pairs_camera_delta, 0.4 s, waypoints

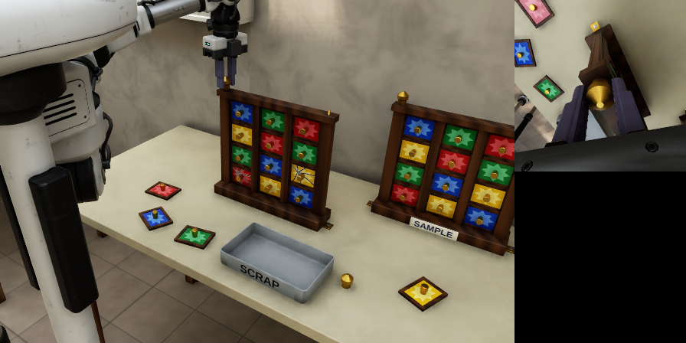R -83 -237 1169, -2 87 49, 73 -32 60, 26. Base. Camera 697, 2 -87 -49

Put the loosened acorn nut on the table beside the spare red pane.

position x=+0 y=+0 z=+0 rotation rx=+1.3 ry=-44.6 rz=-24.8 grip=-26
